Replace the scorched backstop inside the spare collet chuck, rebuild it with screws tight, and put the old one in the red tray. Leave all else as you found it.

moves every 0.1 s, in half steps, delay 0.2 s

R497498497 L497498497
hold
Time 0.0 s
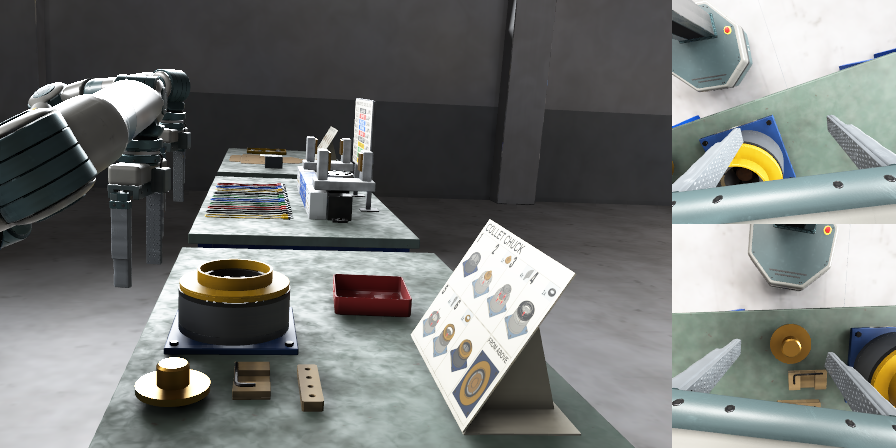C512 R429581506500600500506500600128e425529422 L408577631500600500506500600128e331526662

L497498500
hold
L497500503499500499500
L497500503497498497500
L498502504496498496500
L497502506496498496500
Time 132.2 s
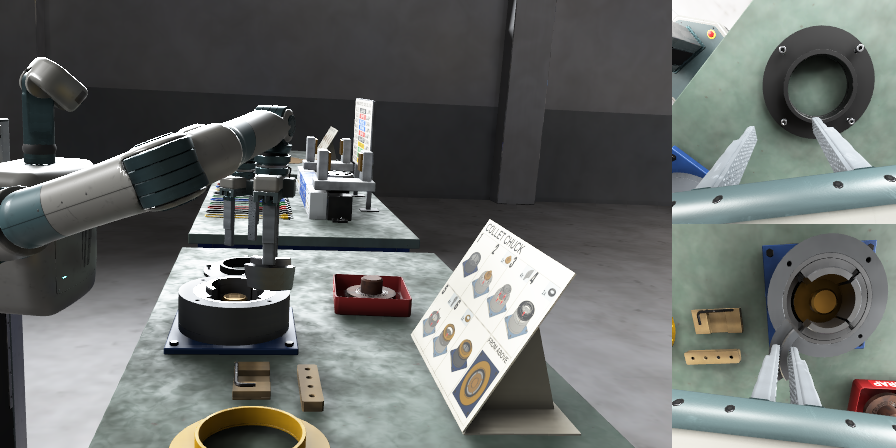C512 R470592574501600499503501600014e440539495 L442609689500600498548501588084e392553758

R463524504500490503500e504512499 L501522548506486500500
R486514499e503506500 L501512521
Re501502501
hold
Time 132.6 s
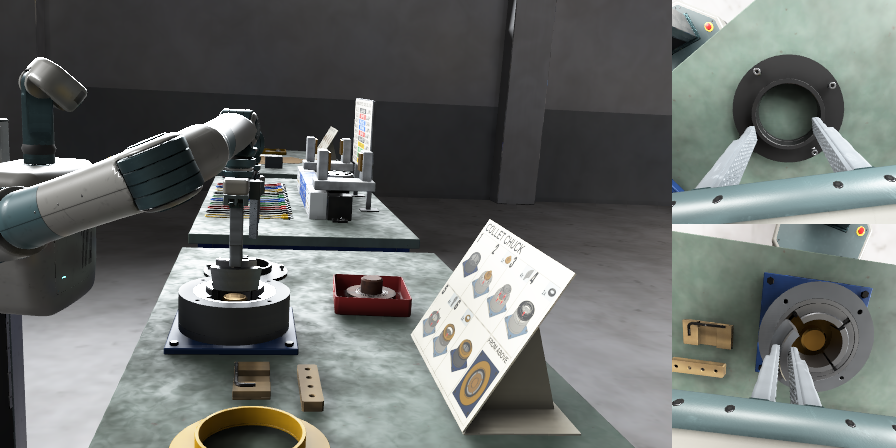C512 R455595576500600499488501599014e439539494 L442613706499600499532501595084e381563763

L497498500
R497492500
hold
hold
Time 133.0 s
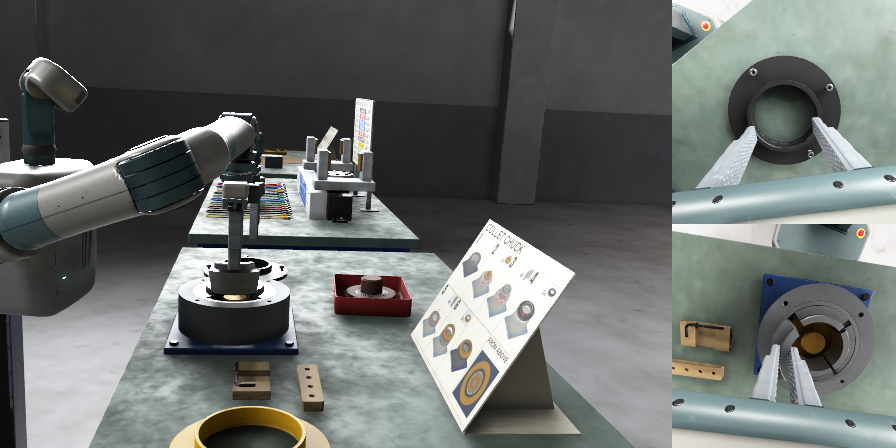C512 R455596576500600500488500599014e440540494 L442614707500600500531500595084e381564763

L499496496
hold
hold
hold
R497516497 L497524497
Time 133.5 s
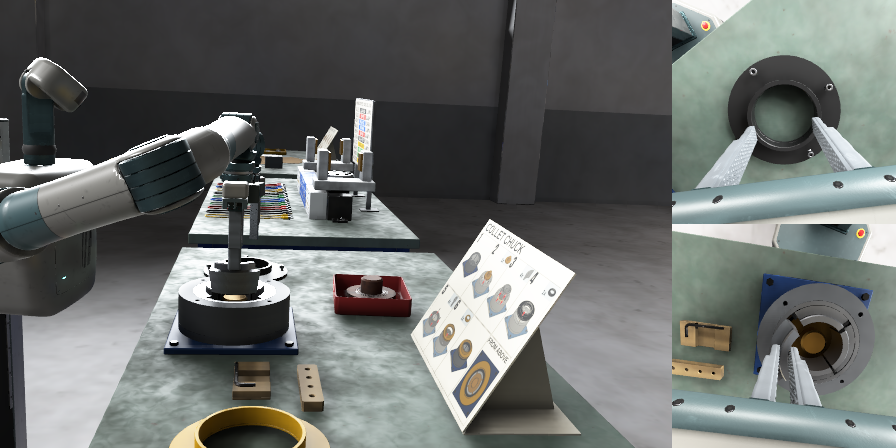C512 R455596576500600500488500599014e440540494 L443614707500600501531500595084e381564763

R497538497 L497550497499498499500
R496550498 L497576500499496499500
R496546504 L499580501
R495542510e512522508 L497566500500496500500
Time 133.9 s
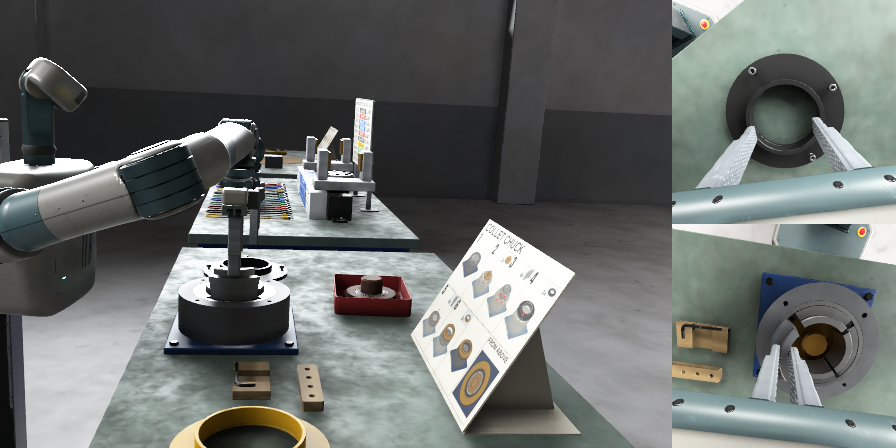C512 R455601576500600500488500599014e440541494 L443619707500600500531500595084e381565763

R495540510e512520510 L496544498
R495532507e511518509 L499526499
R496522504e507514505 L499516499
R496510501e504508504 L499508499
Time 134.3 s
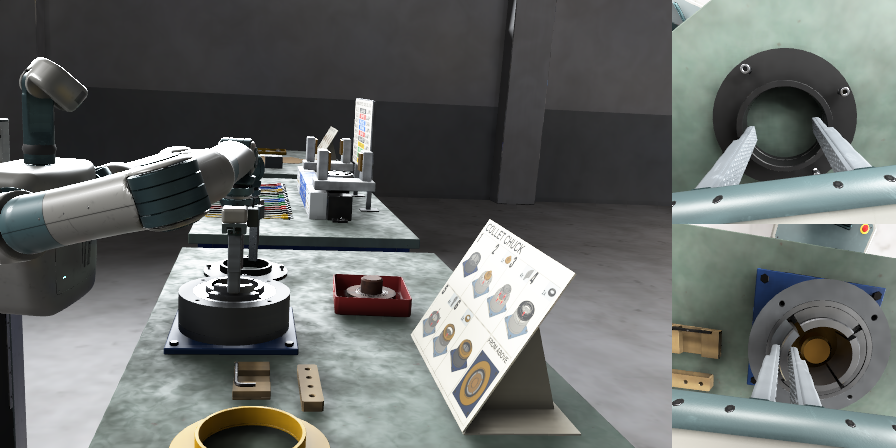C512 R455610578500600499488501599014e442546494 L443630707500600500529500596084e380568763

R497502500e503504503
Re501502501 L497500500
hold
hold
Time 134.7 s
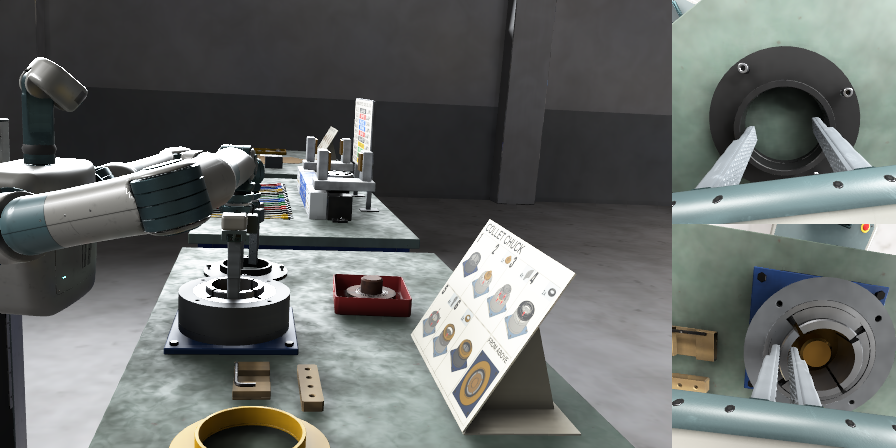C512 R454612579500600500488500599014e443548495 L443632707500600500529500596084e379569764

hold
R499500499500500500516 L499498499500500500540
L499498499500500500540
R499498499 L497498497500500500526
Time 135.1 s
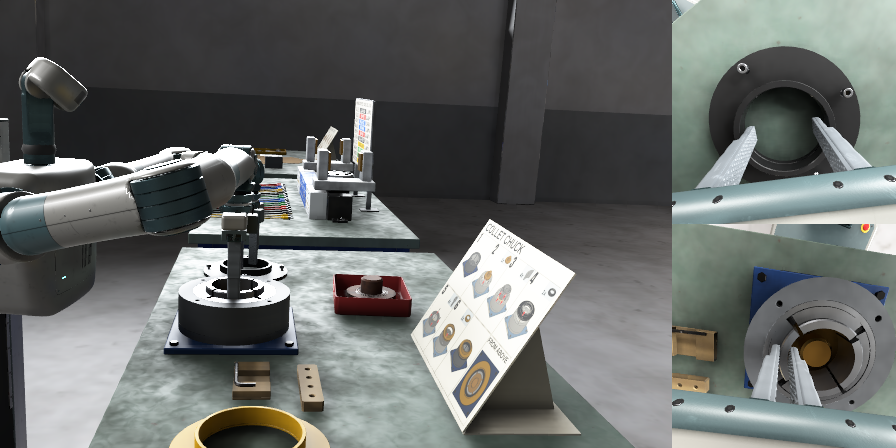C512 R455612579500600500488500599016e443548495 L443632707500600500529500596089e379569764

R497492497 L497492497
R497470494 L497466497
R496450484 L497434494
R492438450 L499392487
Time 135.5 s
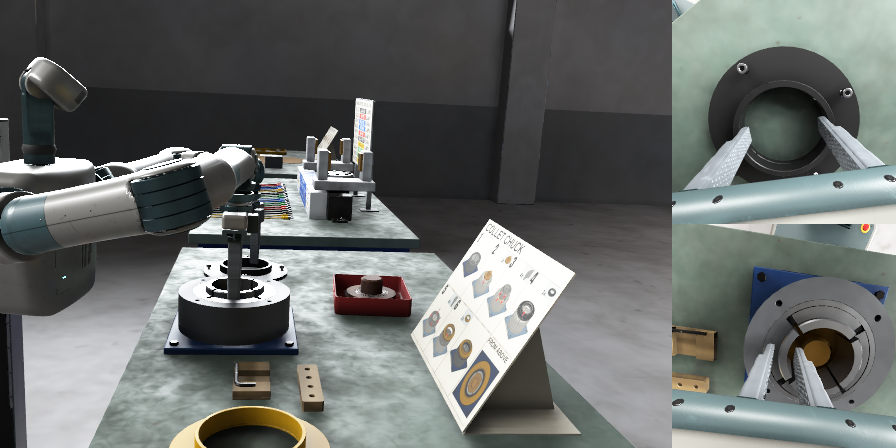C512 R455612579500600499488501599030e443548495 L443632707500600500529500596102e379569764

R485440410501500499490e452478427 L503362470e532442487
R482454375e436490398 L504364439500492497500e549424477
R482466359e425504389 L507380407500484497500e569408466
R483474355e421514391 L510410382500476497500e585400451
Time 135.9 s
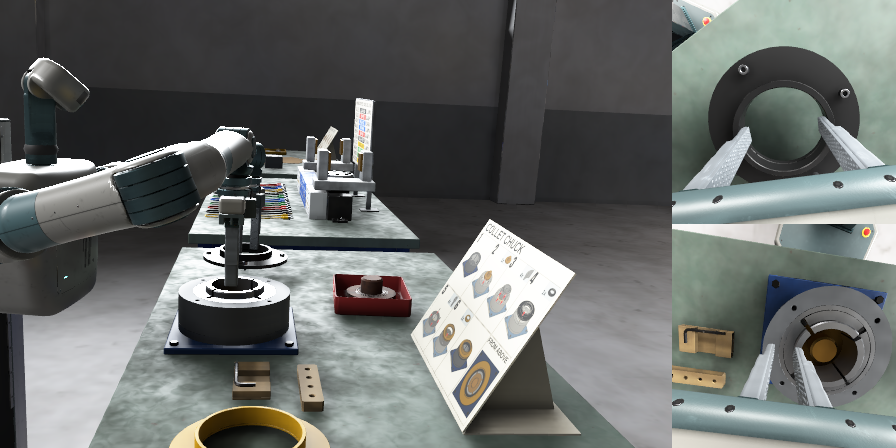C512 R454602570500600500488500599020e439544489 L443619705499600500528501596102e381566763

R483476355e417520395 L512432366500476497500
R485476356e413522403 L513446358501476499500
R483476361e413524412 L511450356501476499500
R484480379e425520430 L512450353500476497500
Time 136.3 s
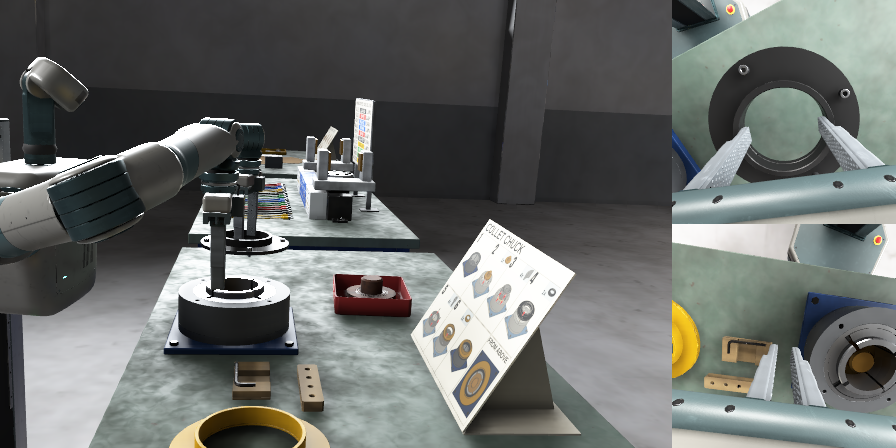C512 R452597545500600500488500599020e424546469 L445607686499600500514500599102e394551756

R485484405 L510450352499476499500
R490490442 L510454352499476499500
L512458353499476499500
L512466353499476499500e579424373
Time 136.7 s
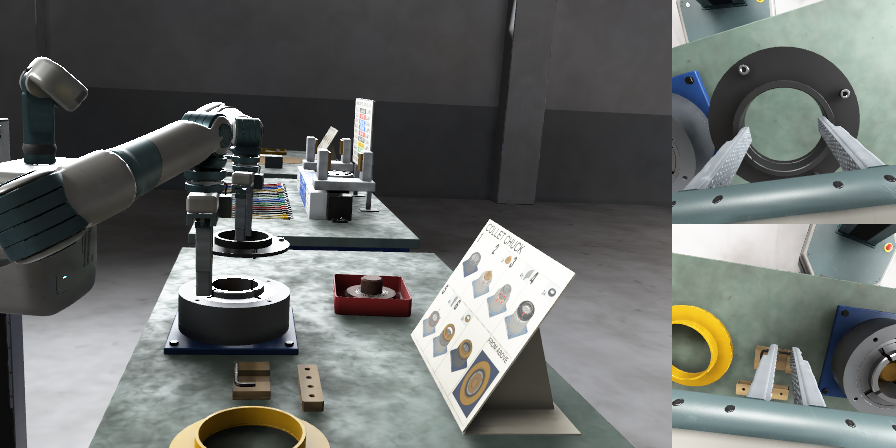C512 R449594526500600500488500599020e410549455 L447602662499600500498500600102e411535742

R497498497 L513470352499476499500
L510474352499476499500
L510476349500476497500
L509476350500476497500e553450356
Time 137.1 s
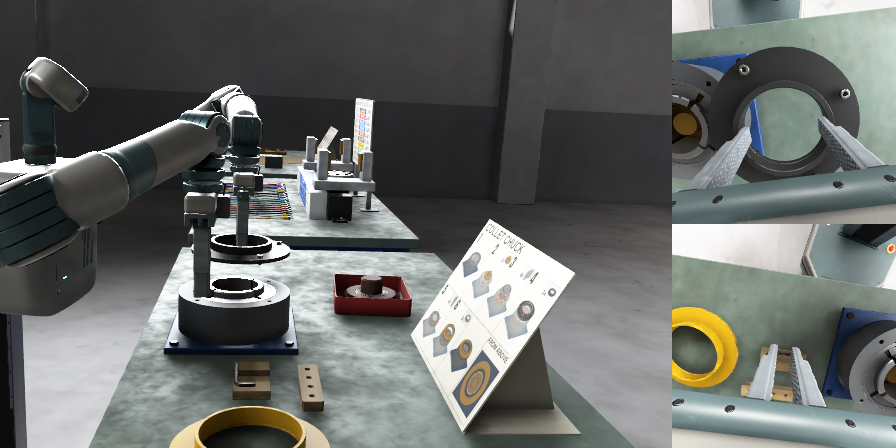C512 R449594524500600500488500599020e408550453 L449600638499600500482499598102e425522721

L510476352497476497500e543456355
L510476352497476497500e534462357
L510478357497476497500e527472361
L508486381499480499500
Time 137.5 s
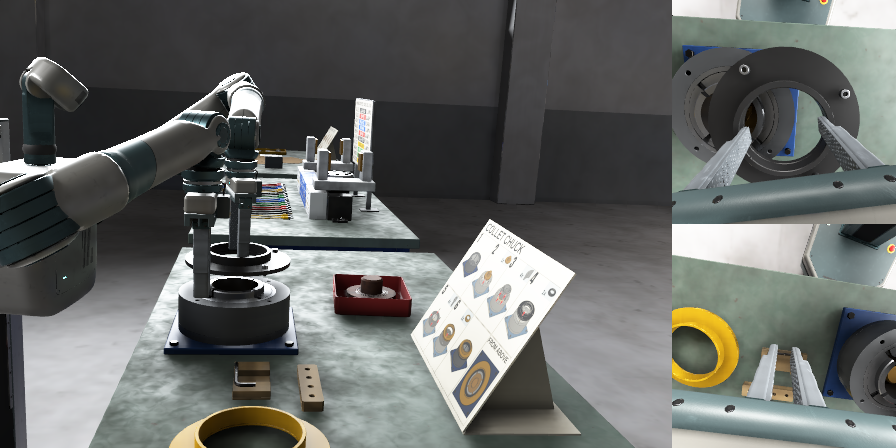C512 R449594523500600500488500599020e408550453 L451600613499600501466499594102e435514697

L505494411497486497500
L503494451499492499500
hold
L500480494
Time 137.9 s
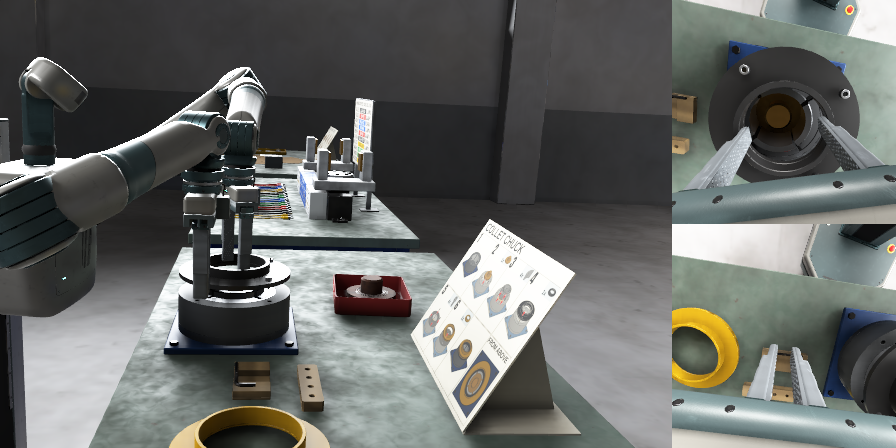C512 R449594523500600500488500599020e408550453 L453602593499600501455499590101e440511676

hold
hold
hold
hold
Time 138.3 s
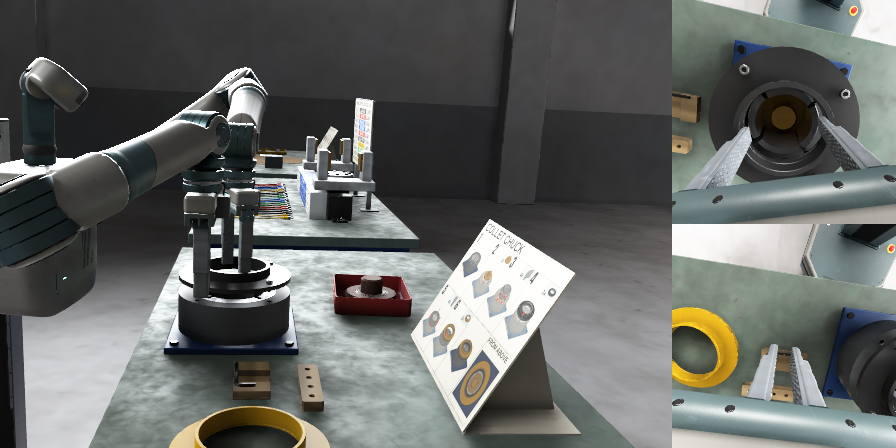C512 R449594524500600500488500599020e408550453 L453602592499600500455499589101e441512673

L497480503499500499500
L497484503
L496498501
L496510498
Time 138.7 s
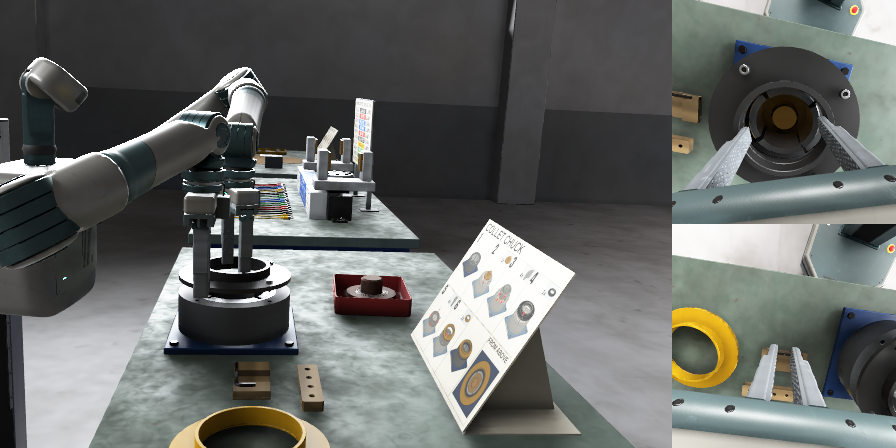C512 R449594523500600500488500599020e408550453 L453602592500600500455500589101e441511673

L497514500
L497510500
L497504503
L496504501
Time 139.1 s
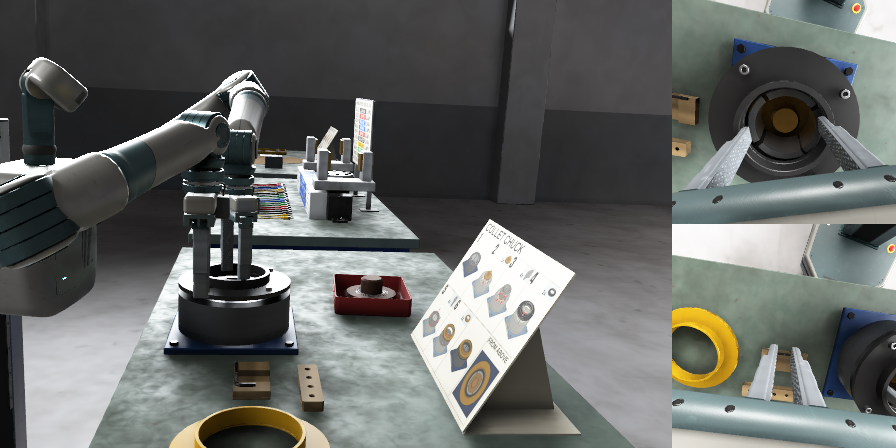C512 R449594523500600500488500599020e408550453 L453606591500600500455500589101e442513672

L497508500
L497504500
hold
hold
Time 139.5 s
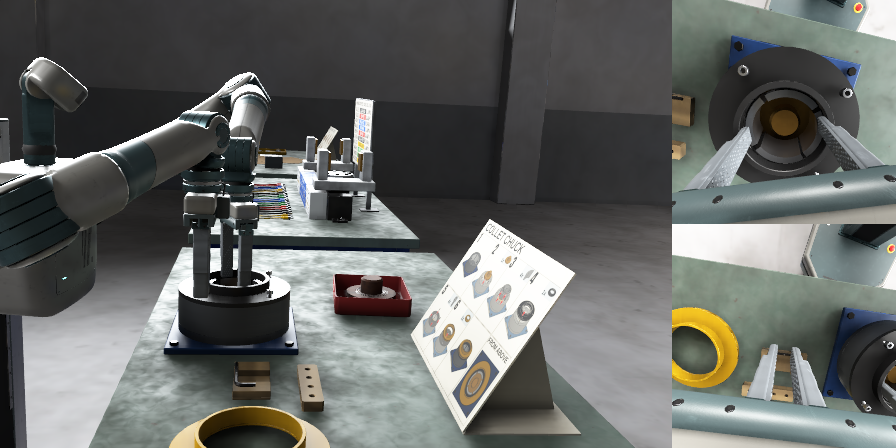C512 R449594524500600500488500599020e408550453 L453609592500600500454500589101e443514672

hold
hold
L497498500500502500490
L497496500500502500490
L497496503500502500494
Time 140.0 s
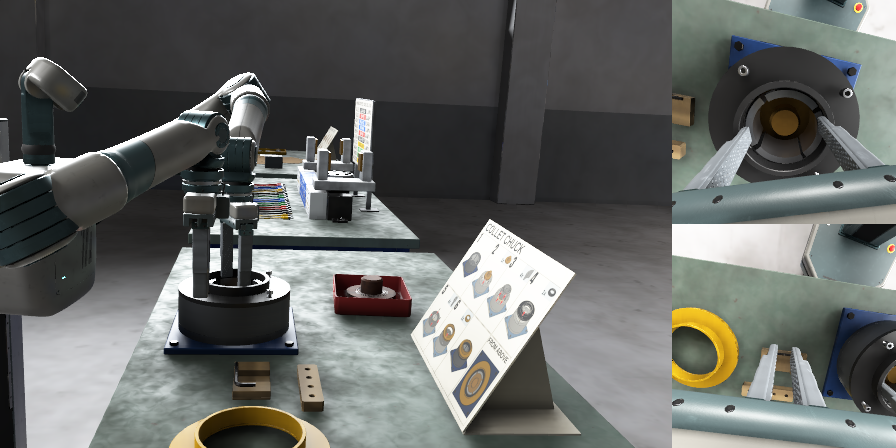C512 R449594524500600500488500599020e408550453 L453609592500600500454500589101e443515672

R497498508 L497492506
R490502531 L498474507e493490507
R483506559 L502454511500502500500e488484514
R475512594 L524450535500512500500e489494538
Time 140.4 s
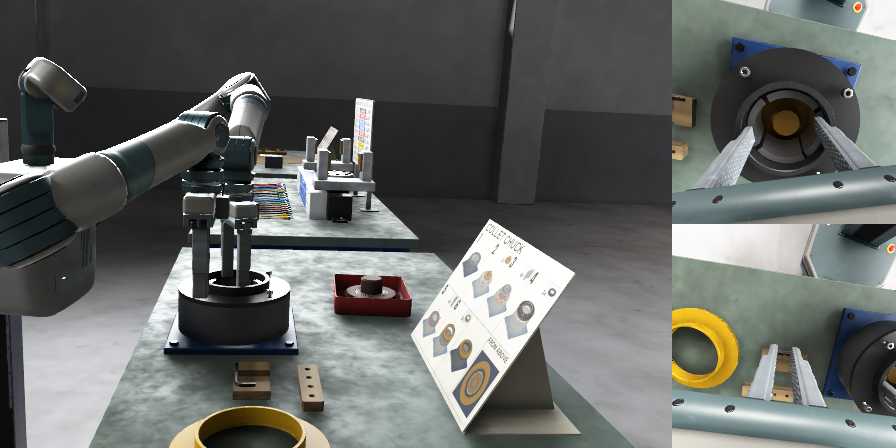C512 R449594523500600500488500599020e408550453 L453609591500600500455500589091e443515672

R470514620 L544460563500522500460e497514562
R465518639 L563480586500530500460e504532581
R464518644 L570496593500532500464e507540581
R463520643 L559508579500528500500e507540564
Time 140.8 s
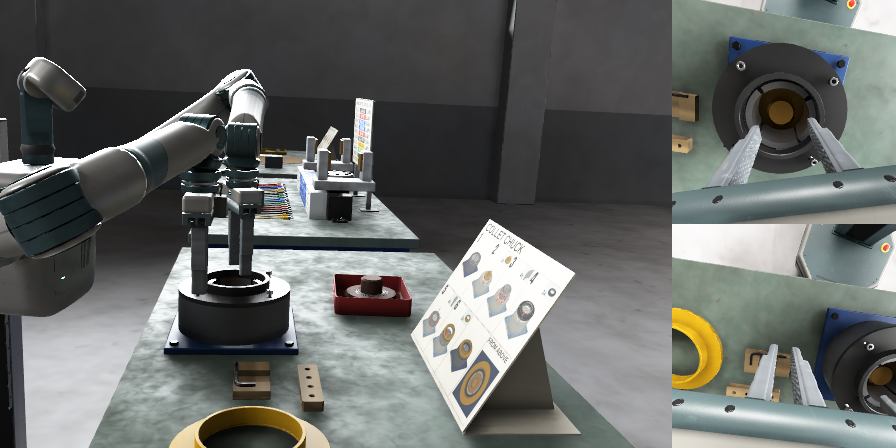C512 R446596536500600500488500599020e416547460 L456601596500600500460500592056e441513677

R463518634 L543510558500522500500e507532546
R469518613 L523508533
R474516587 L511502517501506499500
R484510550
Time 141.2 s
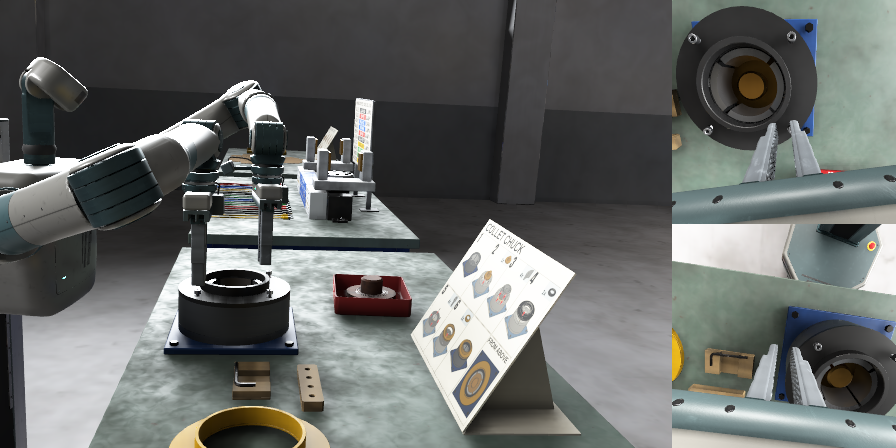C512 R440600561500600499488501599020e430541478 L467602609500600499476501597020e442519690

R492504524
hold
hold
L497498500
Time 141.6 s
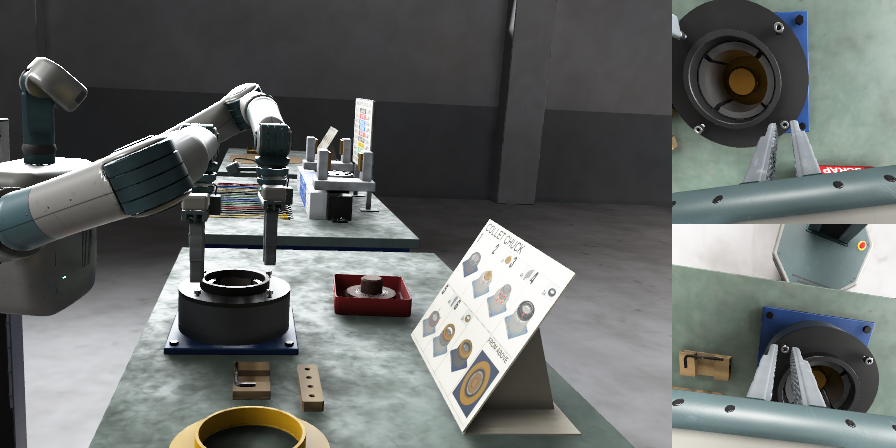C512 R437602572500600499488501599020e436539488 L469603612500600500479500598020e442520691

hold
R497498500
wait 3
R499506501500464500500e506514500 L497506500500462500500
R499516501500426500500 L497516500500424500500
